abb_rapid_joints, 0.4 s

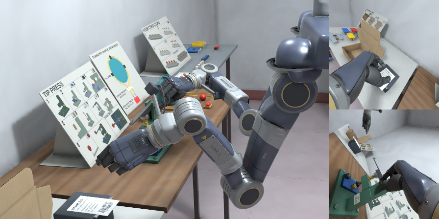R joints -15 37 49 85 59 -100 -101, 567 -130 163, 62 51 -59, -2 77 64, 0, tips 16 39 125, 18 49 125, 6 44 63, -10 41 57, -22 41 51. L joints 14 27 30 119 12 -88 42, 488 411 212, 72 -33 -61, -42 -91 0, 19, tips 15 -23 125, 15 -71 125, 6 -44 74, -10 -40 66, -22 -39 60. Torso joints 534. Base. Camera -62 1361 714, 36 -87 -33, -93 -36 -6
T_ROB_R: MoveAbsJ [-15.1,36.8,49.1,85.0,59.3,-99.6,-100.9], vmax, fine, tool0;
T_ROB_R: g_MoveTo 0.0;
T_ROB_R: Set_thumb [16.0,38.9,124.6];
T_ROB_R: Set_index [18.2,49.1,125.1];
T_ROB_R: Set_middle [6.3,44.2,63.5];
T_ROB_R: Set_ring [-9.6,40.9,57.0];
T_ROB_R: Set_little [-21.5,41.2,51.2];
T_ROB_L: MoveAbsJ [14.0,27.4,29.9,119.4,11.9,-88.0,41.6], vmax, fine, tool0;
T_ROB_L: g_MoveTo 19.4;
T_ROB_L: Set_thumb [15.4,-23.0,124.6];
T_ROB_L: Set_index [14.9,-71.0,125.4];
T_ROB_L: Set_middle [6.5,-43.7,74.1];
T_ROB_L: Set_ring [-10.2,-40.5,66.1];
T_ROB_L: Set_little [-21.6,-38.8,59.6];
Set_torso [534.4];
Set_base [0.0,0.0,0.0];

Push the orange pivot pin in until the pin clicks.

T_ROB_R: MoveAbsJ [-15.0,36.6,48.9,85.2,59.3,-99.2,-100.8], vmax, fine, tool0;
T_ROB_R: Set_thumb [16.2,51.0,120.4];
T_ROB_R: Set_index [19.2,37.5,120.2];
T_ROB_R: Set_middle [6.3,44.4,62.7];
T_ROB_R: Set_ring [-10.1,43.2,55.8];
T_ROB_R: Set_little [-21.3,41.4,50.9];
T_ROB_L: MoveAbsJ [14.0,27.5,29.9,119.3,11.9,-88.0,41.6], vmax, fine, tool0;
T_ROB_L: g_MoveTo 18.9;
T_ROB_L: Set_thumb [15.2,-23.1,124.6];
T_ROB_L: Set_index [14.8,-70.3,125.2];
T_ROB_L: Set_middle [6.4,-43.9,74.4];
T_ROB_L: Set_ring [-10.2,-40.5,66.3];
T_ROB_L: Set_little [-21.3,-38.7,59.6];
Set_base [-0.1,0.0,0.0];
